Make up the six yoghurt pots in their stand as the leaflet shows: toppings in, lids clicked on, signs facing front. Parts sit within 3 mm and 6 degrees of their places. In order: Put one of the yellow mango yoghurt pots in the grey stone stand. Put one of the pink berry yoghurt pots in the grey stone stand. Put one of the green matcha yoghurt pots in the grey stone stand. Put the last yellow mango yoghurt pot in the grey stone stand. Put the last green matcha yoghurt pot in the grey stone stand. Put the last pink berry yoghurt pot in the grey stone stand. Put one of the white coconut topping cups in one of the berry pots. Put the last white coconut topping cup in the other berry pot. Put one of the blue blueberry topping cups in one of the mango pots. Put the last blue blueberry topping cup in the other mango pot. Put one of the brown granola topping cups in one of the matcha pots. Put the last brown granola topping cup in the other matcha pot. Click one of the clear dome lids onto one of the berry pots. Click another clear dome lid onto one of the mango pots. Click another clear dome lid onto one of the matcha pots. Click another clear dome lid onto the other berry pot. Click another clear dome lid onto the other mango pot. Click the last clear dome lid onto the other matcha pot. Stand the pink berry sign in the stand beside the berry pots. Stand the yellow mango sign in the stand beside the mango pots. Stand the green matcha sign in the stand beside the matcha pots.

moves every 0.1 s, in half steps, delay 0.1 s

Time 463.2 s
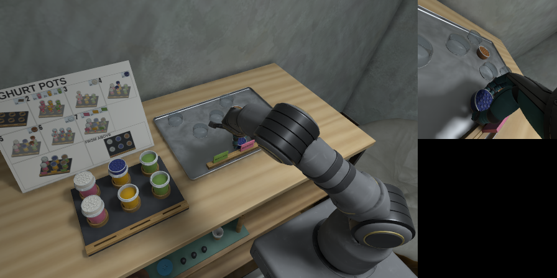C547 R536679417500600500552500585044t513509604i518567605m503566606e537584333

R475442486500486500500t501512499i500492499m500494499
R454430473500474500500i500491499
R431436461500462500500
R416454452498454500500
R408470447498450500500
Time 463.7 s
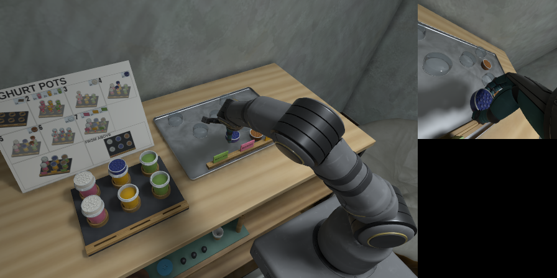C547 R524666410500600500532500595043t513510604i518566605m503566606e542575325

R407478443498448500500
R411482439500448500500
R411482437500450502500
R413482437500450502500
R415482434498448500500
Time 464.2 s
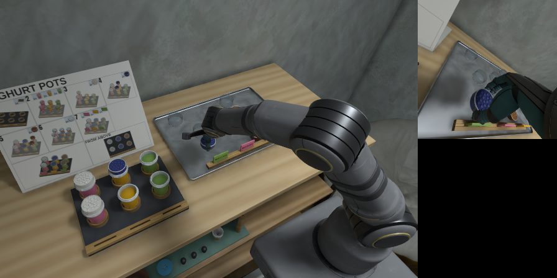C547 R502661396500600500491500600043t513510605i518566605m503566606e547570319

R417482432498448500500
R417482432500448500500
R417482432500450502500
R416482430498450502500
R418482430498450502500
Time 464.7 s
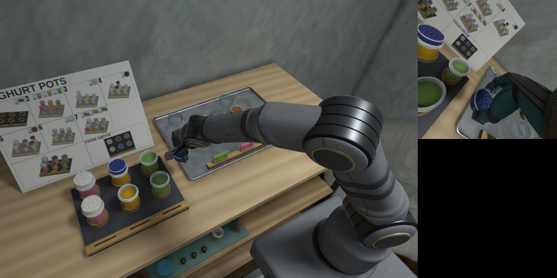C547 R482658379500600500451500587043t513510605i518566605m503566606e550568318

R418482430498448500500
R418482430500448500500
R420482430500450500500
R420484430498450502500
R425488434498452502500
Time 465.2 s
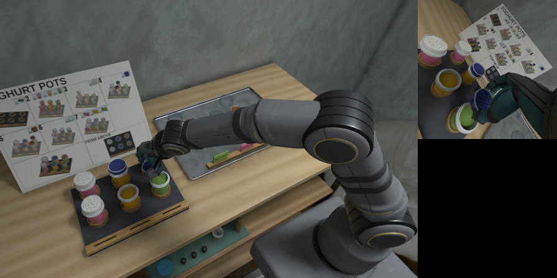C547 R463654362501600500420500560043t513510605i518566605m503566606e549569322

R431498443498456502500
R444510452500464500500
R466524471498478500500
R487532487
R500526498
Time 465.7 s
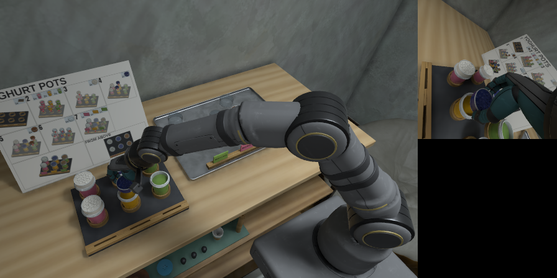C547 R451657353501600500408501538043t513510605i518566605m503566606e544574327

R502512502500500502500
hold
hold
hold
R500508500502500498500
R500516500506500498500
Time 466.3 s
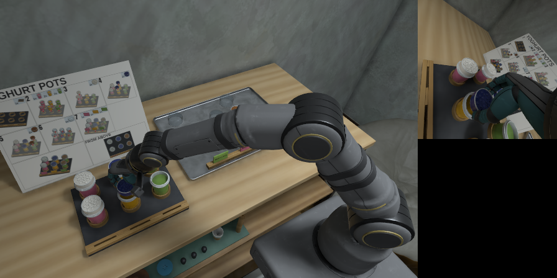C547 R451659353500600500408500538043t513510605i518566605m503566606e543575327

R500524500
R500522500
R502516502
hold
hold
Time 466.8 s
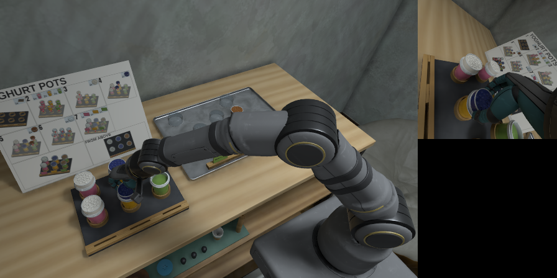C547 R451663353501600503408500538043t513510605i518566605m503566606e541576326

hold
Rt500506500i499496500m500497500
R502500502500502498500t500501500i500500501m500499500
Rt500499500i500501500m500501500
R502498502t500499500i500502500m500502500
R507486508500504500500t500498500m500503500
R514472519500508500500t500497500i500503500m500503500
R533468540500520500500t500492500i500508500m500509500
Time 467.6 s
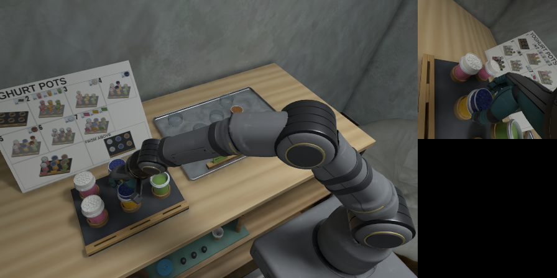C547 R452662353502600503409501540048t513507605i518569606m503568606e542575325

R553472564498532500500t500491500i500511500m500512500
R569484585498542502500
R578496598500548502500t500497500
R582506602500550500500
R584510602500552500500
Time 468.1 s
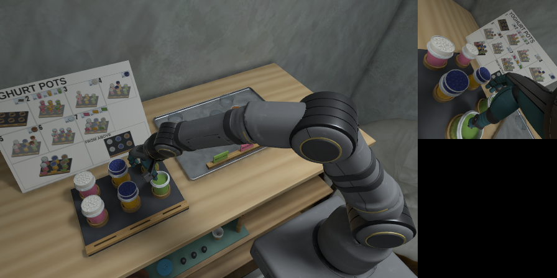C547 R465658370501600501424500565069t513498605i518580606m503580606e547571324

R588512602500552500500
R590512597500552500500
R591510593500552500500
R595512589500552500500
R599510585502550500500
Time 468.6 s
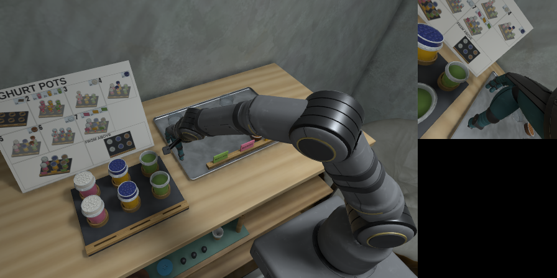C547 R486661393501600500458501591069t513498605i518580606m503581606e546571325

R602512578500550500500
R606512572500550500500
R610512568500552500500
R615512563502552500500
R619512557502552500500
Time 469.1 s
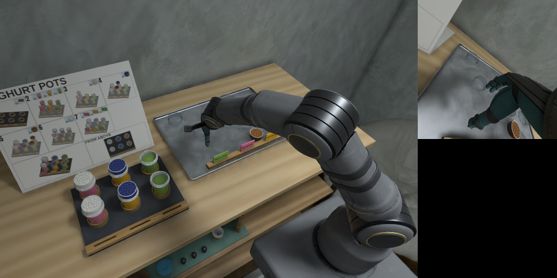C547 R508663409501600499494501600069t513498605i518580606m503581606e545573327

R620512553500552500500
R622510549500550500500
R622512549500550500500
R618516545500548500500
R603524540500544500500
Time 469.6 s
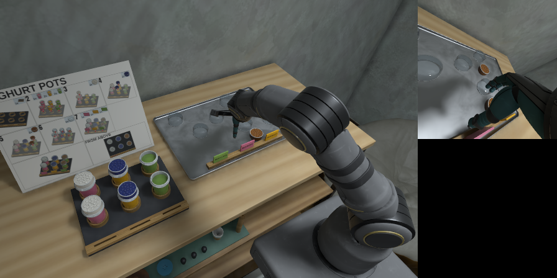C547 R538667422500600500538500592069t513498605i518580606m503581606e544576334

R587532533500536500500
R554538522502522500500
R525540510
R504528502
hold
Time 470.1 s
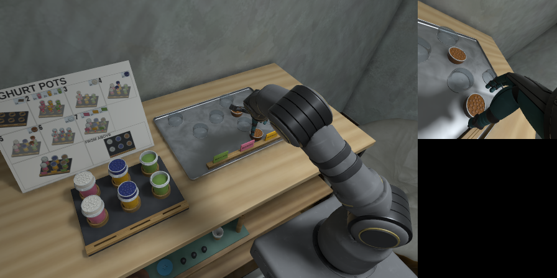C547 R553675428500600500557500582069t513498605i518580606m503581606e542582341

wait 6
R500500500
hold
hold
hold
R502510500
R502520500
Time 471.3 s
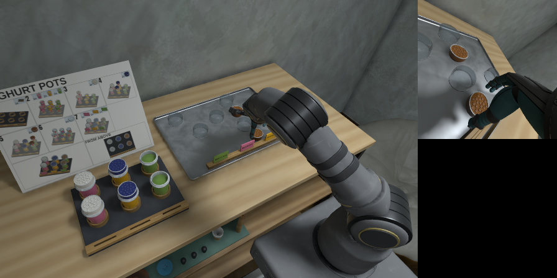C547 R552675427500600500556500583069t513498605i518580606m503581606e542582341

R502526500
R502524500
hold
R502506500
hold
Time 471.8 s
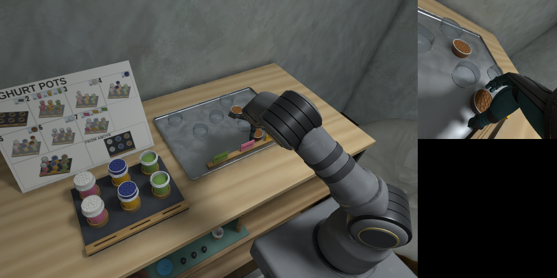C547 R553680427500600500556500583069t513498605i518580606m503581606e540585342

hold
hold
R500500502498502500500t500505500i500496500m500495500
Rt500510500i500490500m500490500
Rt500511500i500489500m500489500
Rt500510500i500490500m500488500
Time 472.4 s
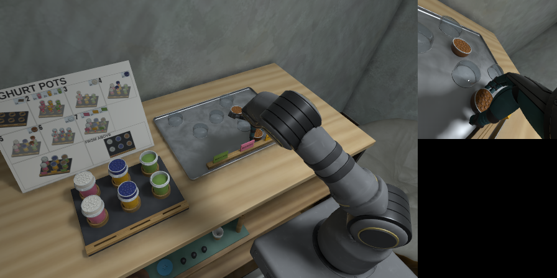C547 R553680427500600499557501582053t513506605i518571606m503572606e540585343

R500498500502502500500t500510500i500489500m500488500
Rt500510500m500489500
R502498500500502500500t500502499i500499499m500501499
R500496502t500508499i499498499m500501498
R496484498500498500500t500512499i499496499m501500498
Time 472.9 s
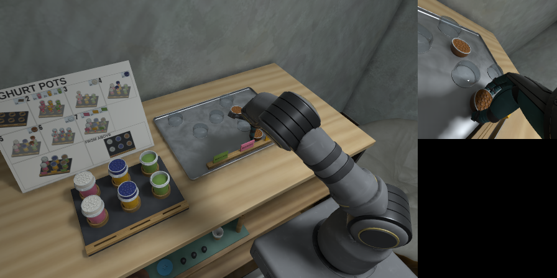C547 R553680427500600500558500581045t513509605i518567605m503567606e540585342

R485470493500492500500t500510499m501498499
R463456483500482500500t501511499i500492499m500494499
R440452473500470500500i500491499
R417456462500460500500
R406462455500454500500
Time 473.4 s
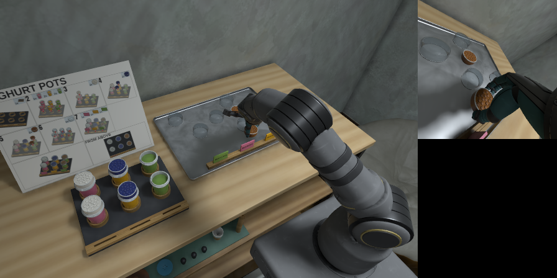C547 R542671423500600500543500590043t513510605i518567605m503566605e542578335

R398468454498450500500
R398472452498450500500
R398476452500448500500
R398476452500448500500
R398476454500450500500
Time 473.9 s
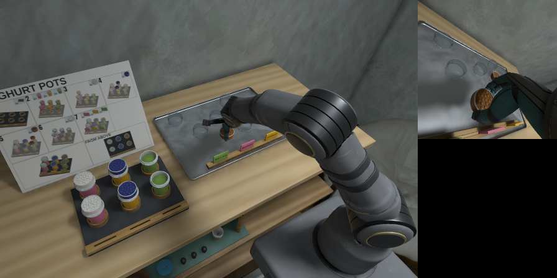C547 R521665412501600500508500600043t513510605i518566605m503566605e545573328

R398474454498450500500
R398476454498450502500
R398474454498450502500
R398476454500450502500t500512499m501496500
R400474454500450500500
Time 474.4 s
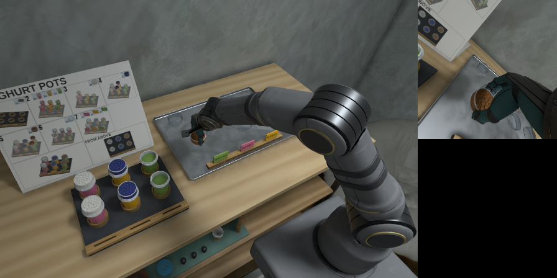C547 R494659400501600500463500593043t513510605i518566605m503566605e549570327

R400474454500448500500
R400474454498450502500
R402478453498450502500
R404482455498452502500
R415494460500458502500
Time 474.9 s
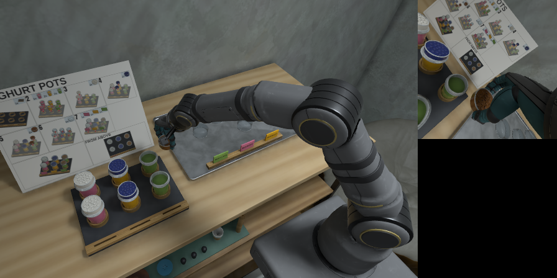C547 R470654389501600500429501571043t513510605i518566605m504566606e548572333

R431508469498466502500
R458524481498478500500
R483532493
R498526498
R502512502500500502500
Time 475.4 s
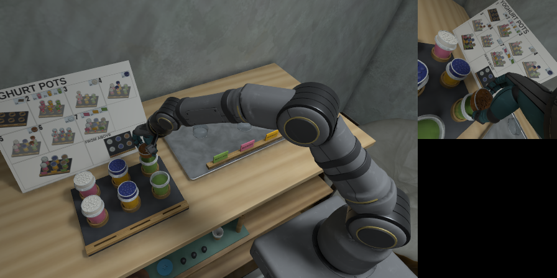C547 R460658384501600499419501558043t513510605i518566605m504566606e545577337

hold
hold
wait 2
R502508498500500498500
R502518498502500496500
R502522498
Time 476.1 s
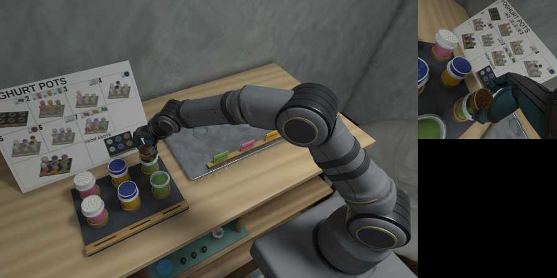C547 R460660384501600500419501558043t513510605i518566605m504566606e544578337

R502520500
R502514502
R502506502
hold
hold
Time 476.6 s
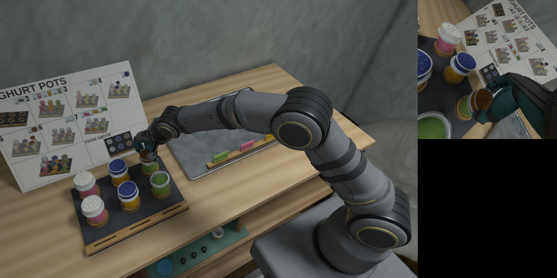C547 R460663384502600501419501558044t513509605i518567605m504566606e543579337

hold
Rt500506500i500496500m500498500
Rt499500500i500499500m500499500
R502500500500502500500t500499500i500501500m500501500
R502498502t500499500i500502500m500502500
R507486508500504500500t500498500i500503500m500503500
R517472517500508500500t500497500i500503500m500503500
R541468541500516500500t500492500i500508500m500509500
R565474565498526500500t500491500i500510500m500511500
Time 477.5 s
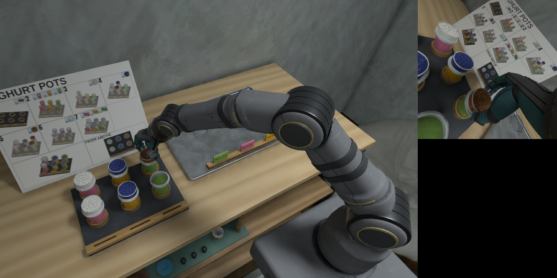C547 R462660386502600501421501561051t512506605i518570605m504570606e545576336

R589490587498536500500
R602502600500540500500
R608512606500542500500t500499500
R609514608500544502500
R611516608500544502500
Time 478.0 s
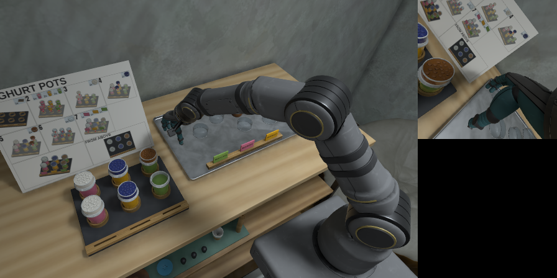C547 R481659405502600499439502580069t512498605i518579605m503580606e549574339

R611516608502544500500
R609516608502544500500
R609516608500544500500
R609516608500544500500
R610518606502544500500
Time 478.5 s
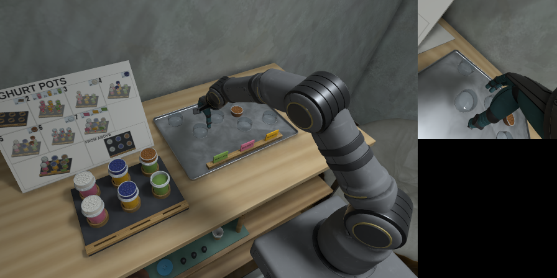C547 R509663432501600499475501597069t512498605i518579605m503580606e551579349

R606518604502542500500
R604520600502540500500
R591528591502536500500
R574536573502530500500
R546540545502518502500
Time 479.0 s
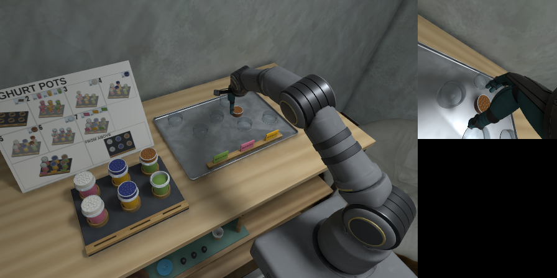C547 R533669455500600499507501600069t512498605i518579605m503580606e553591362

R521540518
R504526504
hold
hold
R500500500
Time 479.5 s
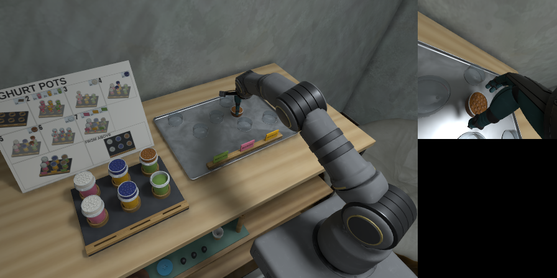C547 R537675459500600500513500599069t512498605i518579605m503580606e553595364

hold
R500502500
R500510500
R502518500
R502524500
R502522500
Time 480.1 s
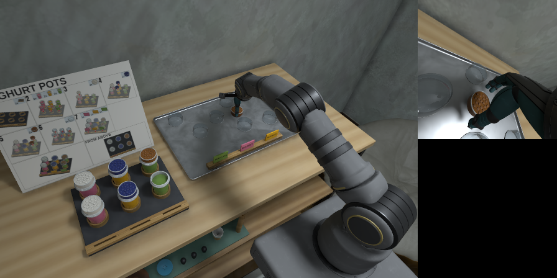C547 R537678459500600500513500599069t512498605i518579605m503580606e553596365

R500514500
R500506500
hold
hold
R502500500500502500500t500502500i499498500m500498500
Rt500507500i499492500m500492500
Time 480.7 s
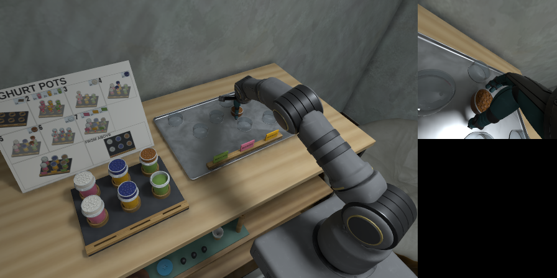C547 R537680459500600500513500599068t512498605i518579605m503580606e553597365

Rt500511500i500489500m500489500
R500498500t500510500i500489500m500489500
R500498500500502500500t500510500i500489500m500488500
Rt500509500i500489500m500488500
Rt500500499i500500499m500500499
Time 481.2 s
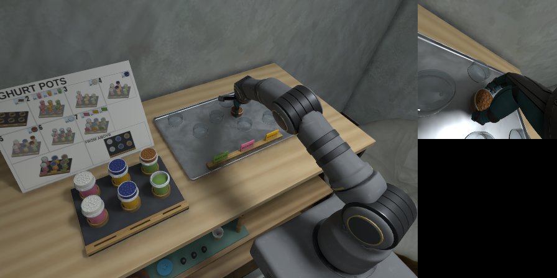C547 R537680459500600500514500599045t512509605i518566606m503566606e552598365

R502496500500502500500t501505499i500499499m500501498
R500482498t501511499i500497499m500500498
R495464492500498500500t501511499m500498499
R482444471500490500500t500512499i500492499m500495499
R464432449500480500500
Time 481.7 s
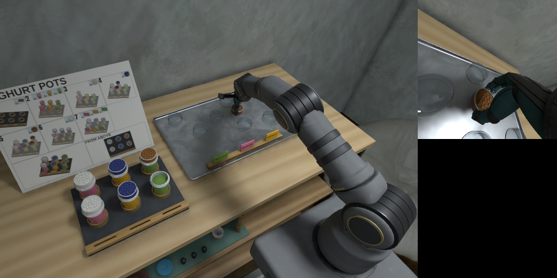C547 R536675457500600500513500599044t513510604i518566605m503567605e552593362

R444434418500470500500i499491499m500494499
R428448397500462498500
R419464382498458498500
R416472376498456500500
R416476374498454500500
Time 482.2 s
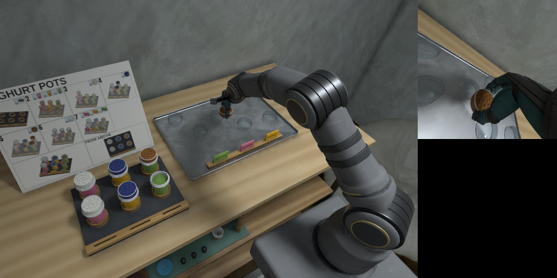C547 R519663434500600501484499599043t513509604i517565605m503566605e553576347

R414478374498454500500
R414478376498454498500
R414478376498456500500
R416478376498456500500
R416478376498456500500
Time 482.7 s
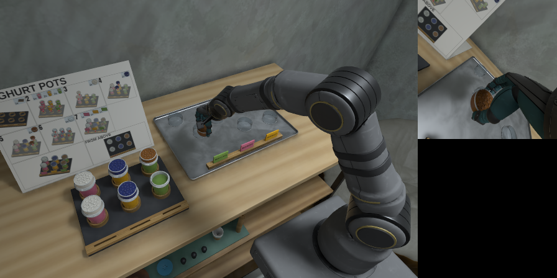C547 R499658405500600500450500586043t513509604i517565605m503566605e556567334

R416478378498454500500
R416478378498454500500
R417478380500456500500
R419482382500458500500
R428496395498462500500
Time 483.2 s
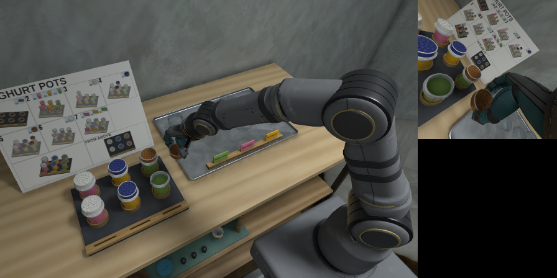C547 R479653376501600501422500563043t513509604i517565605m503566605e558564327

R443510414498468500500
R466526448498480500500
R486532479
R498526498
hold
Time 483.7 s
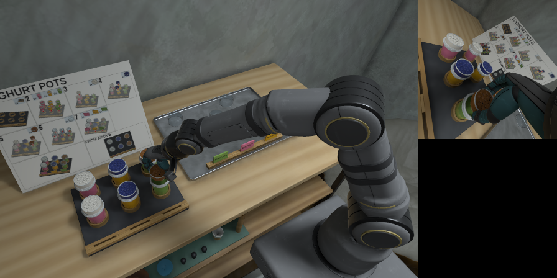C547 R471658364501600500414501550043t513509604i517565605m503566605e554566327

hold
Rt499511499m501496500
hold
hold
hold
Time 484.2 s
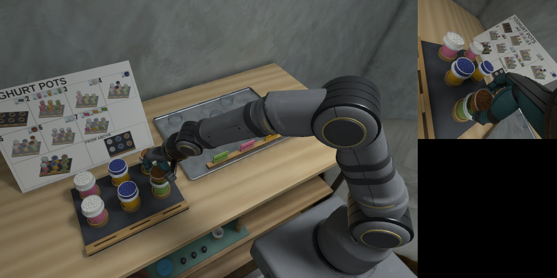C547 R471659364501600500414501550043t512509604i517565605m504566605e553566327

R502498502
hold
Rt501512499i500493499
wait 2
R502508502
R502518500500500502500
R502524500
R500520500t502512499m500495499
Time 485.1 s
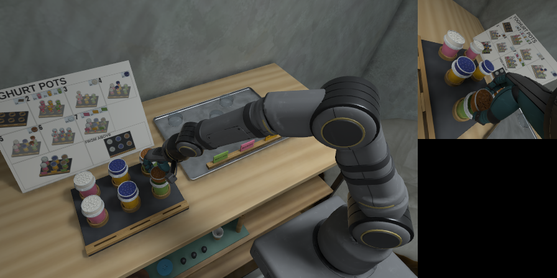C547 R471661364500600500414500551043t511509604i518565605m504566606e552567327

R502514502
hold
R502500502
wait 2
Rt501506500i500496500m500498500
Rt500501500i500500501m500499500
R500500500500502500500t500499500i500501500m500501500
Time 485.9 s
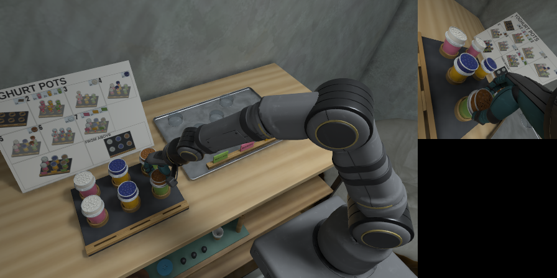C547 R471663364500600500414500551045t513509604i518566606m504566606e551568327

R500498502t500498500i500502500m500502500
R502482504500502500500t500498500i500502499m500503500
R507464513498506500500t500497500i500503500m500503500
R517454533494516504500t500493500i500509500m500509500
R526456556490528507500t500488500i500514500m500514500
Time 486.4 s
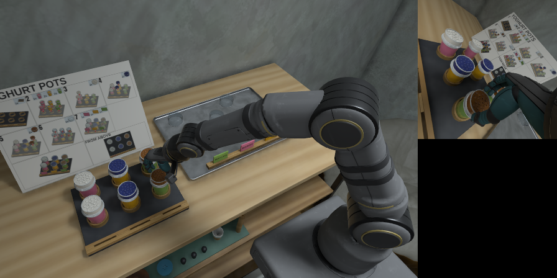C547 R472658367499600499416500555053t512505604i518571605m504571606e554566327

R538470579487538511500t500489500i500514500m500514500
R543488591485544513500
R546506597487546513500t500498500
R546518599487546515500
R548522599489548515500
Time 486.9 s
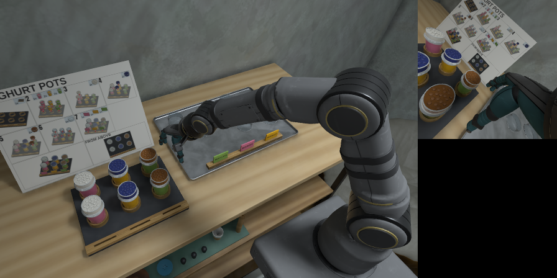C547 R481656386487599490439500580078t512494605i518585605m504585606e557566333

R548522597489548517500
R547522595491548519500
R548522597493548519500
R547522595495546518500
R547524593495546518500
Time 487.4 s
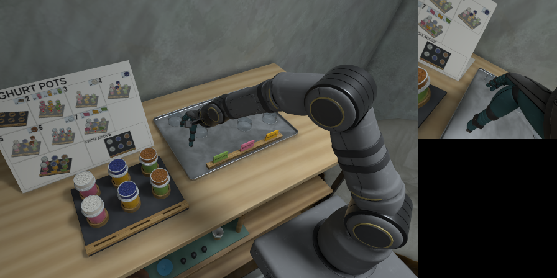C547 R492661409469595491474500597078t512494605i518585605m504585606e555570340

R547526591498546520500
R545526587500544520500
R540532577501540518500
R533538564501534514500
R521544540501522508500
